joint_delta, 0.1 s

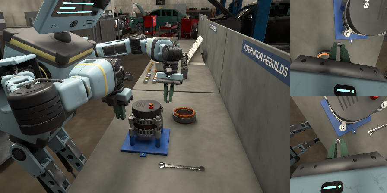R joints 122 52 -90 133 96 -79 8, 374 -159 1010, 7 20 -98, 96 -30 1, 12. L joints 123 15 -96 74 109 -81 -49, 555 19 1013, -6 -20 -98, -96 29 0, 12. Torso joints 435. Base. Camera 569 -885 1397, -12 92 -38, 99 12 -2

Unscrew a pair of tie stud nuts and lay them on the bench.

R462503438539378538708488 L442472496437477489294488 T501
